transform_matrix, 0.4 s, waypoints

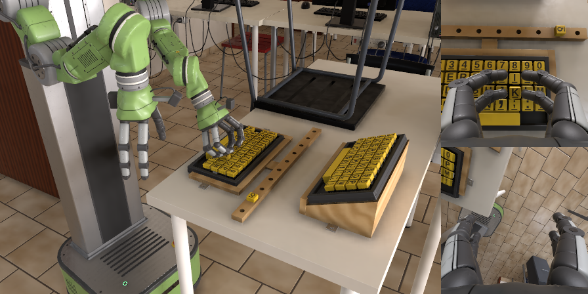R 479 -197 210, 1 2 -100, 57 -82 -1, 126, tips 18 -74 147, 18 74 147, -18 74 147, -18 -74 147. L 454 106 55, 54 7 -84, 13 -99 0, 19, tips 18 17 130, 18 -18 130, -18 -19 131, -18 20 131. Base. Camera 1092 -634 653, -58 63 -51, 75 66 -4
right matrix: 0.820 0.573 0.009 0.479 0.572 -0.820 0.017 -0.197 0.017 -0.009 -1.000 0.210; gripper: 0.126; thumb: 0.018 -0.074 0.147; index: 0.018 0.074 0.147; middle: -0.018 0.074 0.147; ring: -0.018 -0.074 0.147
left matrix: 0.828 0.133 0.545 0.454 0.112 -0.991 0.071 0.106 0.549 0.002 -0.836 0.055; gripper: 0.019; thumb: 0.018 0.017 0.130; index: 0.018 -0.018 0.130; middle: -0.018 -0.019 0.131; ring: -0.018 0.020 0.131
base: 0.000 0.000 0.000

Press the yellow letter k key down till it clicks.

right matrix: 0.820 0.573 0.009 0.479 0.572 -0.820 0.017 -0.197 0.017 -0.008 -1.000 0.210
left matrix: 0.828 0.133 0.545 0.453 0.112 -0.991 0.072 0.106 0.549 0.001 -0.836 0.056; gripper: 0.015; index: 0.018 -0.014 0.129; middle: -0.018 -0.015 0.130; ring: -0.018 0.015 0.129
